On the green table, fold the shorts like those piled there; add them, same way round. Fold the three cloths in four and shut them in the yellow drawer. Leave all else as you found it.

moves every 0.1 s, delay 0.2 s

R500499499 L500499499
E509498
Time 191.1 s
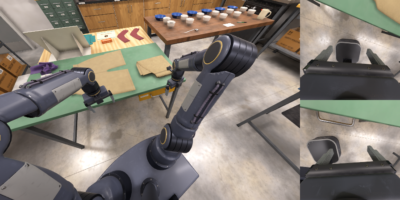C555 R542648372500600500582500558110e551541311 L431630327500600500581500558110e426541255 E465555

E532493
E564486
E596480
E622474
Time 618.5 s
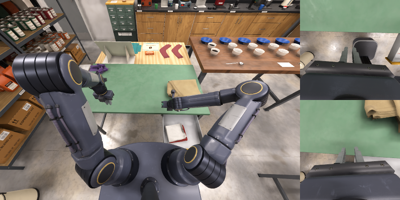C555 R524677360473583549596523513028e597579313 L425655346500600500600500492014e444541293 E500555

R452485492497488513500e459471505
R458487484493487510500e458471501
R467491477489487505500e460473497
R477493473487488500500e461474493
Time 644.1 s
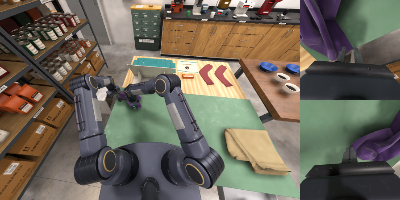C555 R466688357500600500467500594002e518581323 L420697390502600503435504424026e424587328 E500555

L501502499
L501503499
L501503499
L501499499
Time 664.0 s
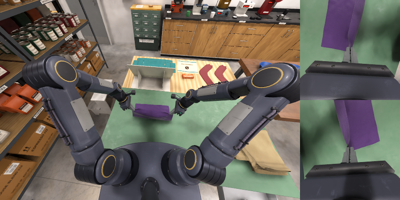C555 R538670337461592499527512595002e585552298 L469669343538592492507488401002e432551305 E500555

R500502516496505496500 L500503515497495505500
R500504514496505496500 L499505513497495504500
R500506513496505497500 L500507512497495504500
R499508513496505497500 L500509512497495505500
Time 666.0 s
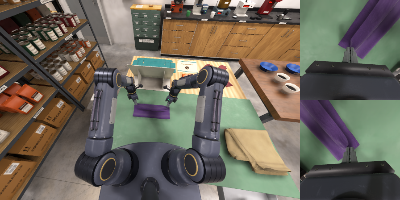C555 R538691364481596480561528574002e563574325 L468691369514596477545473415002e455577327 E500555

L500502500
R500499500 L500499499500500500500
hold
L500500499
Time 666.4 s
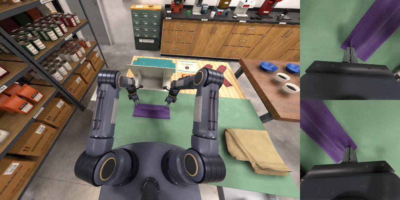C555 R538694365482596478563528572002e561578328 L468694370513596477547473416002e456581329 E500555

R500501501 L500502501
R500504502501500500500 L499504504
R501505503 L499505505499500500500
R501504503501500500512 L499504505499501499512
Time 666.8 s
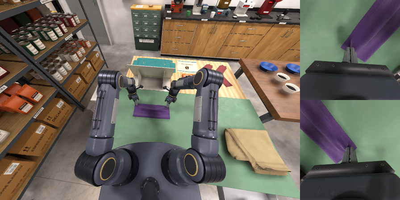C555 R538695366482596479563528573002e561579328 L468695371513596476547473416002e456582329 E500555

R500502501 L500502502
L500500500500500500500
hold
hold
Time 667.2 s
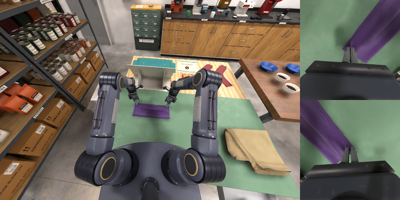C555 R538697367482596480563527573014e562581329 L468697372514596475546472416006e455585331 E500555

hold
R500499500
hold
hold
hold
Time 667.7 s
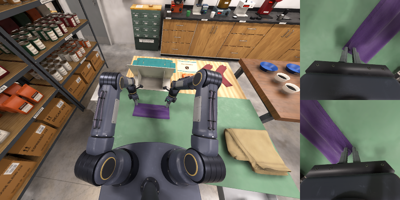C555 R538697367482596480563527573014e561581329 L468697372514596475547472416014e455585331 E500555

R501499500 L499499500
R503499502 L497499503
R504500504 L496499505
R505500505 L496500506
R505499505 L496500506
R505499505 L496499506
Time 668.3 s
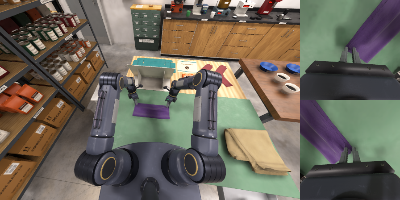C555 R539697368482596480563527573014e562581329 L467697374514596475546472416014e455586331 E500555

R505499505 L496499506
R505499505 L496499505
R505500505 L496499506
R505500505 L496500506e502508502
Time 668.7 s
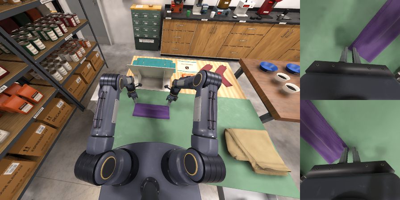C555 R542697371482596480563527573014e563583330 L465697377514596475546472416014e454589332 E500555

R504499504 L496500505
R503498502 L498499503
R501499500
hold
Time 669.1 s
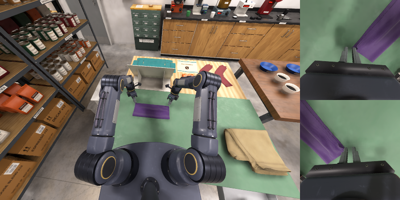C555 R544697373482596480563527573014e564585330 L463697380514596475547472416014e454592333 E500555

hold
R501487496500502499500 L498484496501498501500
R503476493500504498506 L495471493502496502500
R501478490501508497500 L490470488504492503500
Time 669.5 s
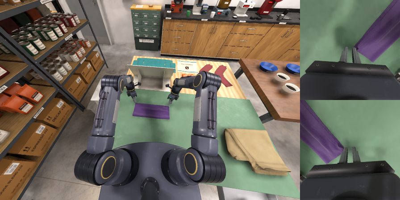C555 R544695373482596480564527572014e564583329 L463695379513596476548472417014e454589332 E500555

R498488488502513496510 L486476484505488504500
R497494488503515495500e488482492 L484480484506486505500
R497494489503516495512e486483492 L484480484506486505500
R498493488503516495500 L484479484505486505500
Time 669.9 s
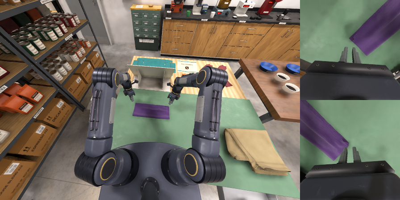C555 R544689369484598484575522563023e563575326 L459685375511598483560480422014e453577327 E500555

R498493488503515495504 L484479484505486506500
R497493488503515495500 L484480483505486506500
R498494488503515495503 L484480483505486505500
R497496488502515496500 L482479482504485504500
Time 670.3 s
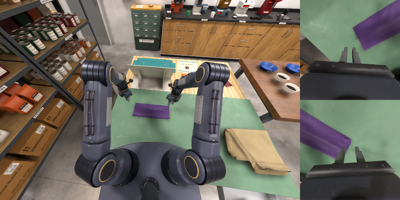C555 R543686365489599492589513544032e557567322 L452676368506600494576492436014e454562318 E500555

R495499488502515497500 L481479480503485504500
R494504488501515498500 L480479478502485503500
R493508488501514498500 L479480476500484501500e497483480
R492510488500514499500 L478480475499484500500e496485480
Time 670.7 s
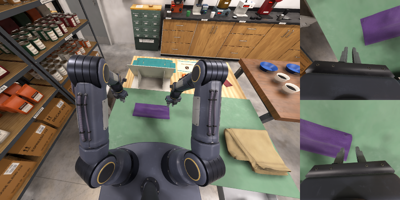C555 R542685360493600498597507522035e551562318 L444667360500600500589500455014e454552308 E500555

R492510488500515499500 L477480474500483500500e494484479
R493510488501515499500 L477479474500483500500e492485478
R493509489501513500500 L479481477500485500500
R496506493500508500500 L488489486500491500500
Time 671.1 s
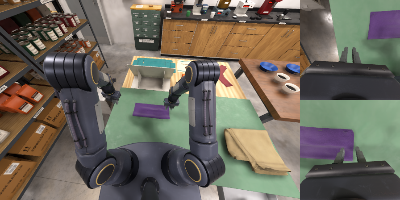C555 R539690355495600499600505499035e545562318 L434658349500600501598500479014e452544298 E500555

L497496495
hold
R500499499
hold
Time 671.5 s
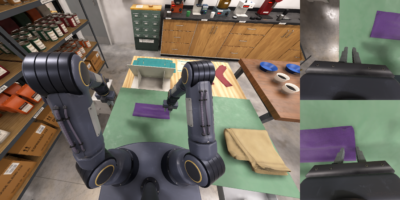C555 R537692353495600500599505489035e542563319 L429654345500600501600500490014e450540292 E500555

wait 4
R501500499
R501503499
R501505499
R502505500
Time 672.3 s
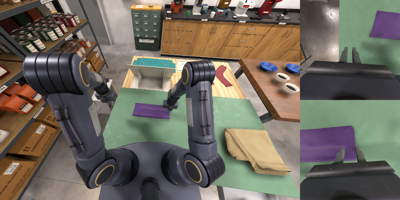C555 R537692353495600500599505490035e542563319 L430654345500600501600500490014e450540292 E500555

R502505500
R501505499
R501504499
R501504499
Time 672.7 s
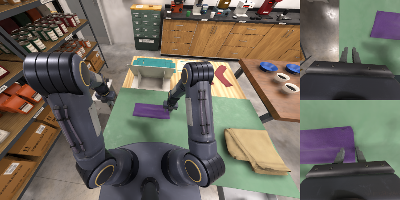C555 R538695353495600500599505490035e542565321 L430654345500600501600500490014e450540292 E500555

R501504499
R501504499
R500504500
R500504500
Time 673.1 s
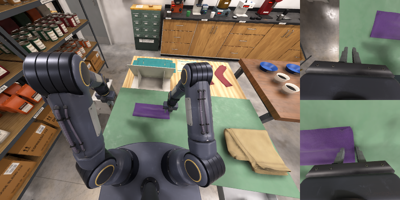C555 R538698353495600500599505490035e543567322 L430654345500600501600500490014e450540292 E500555

R500504499
R500503499
R500499499
hold
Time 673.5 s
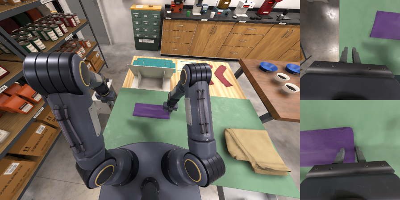C555 R538699353495600500599505490035e543568323 L430654345500600501600500490014e450540292 E500555

hold
hold
hold
hold
R500500499
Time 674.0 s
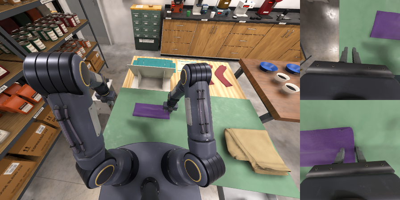C555 R538699353495600500599505490035e543568322 L430654345500600501600500490014e450540292 E500555

R500502499
R500503499
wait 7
R500503499501499501496
hold
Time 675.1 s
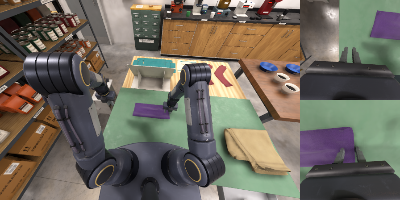C555 R538699353496600500599504489035e542568323 L430654345500600501600500490014e450540293 E500555

R499503499500500501492
R498503499
R497503499500500501489
R496503499
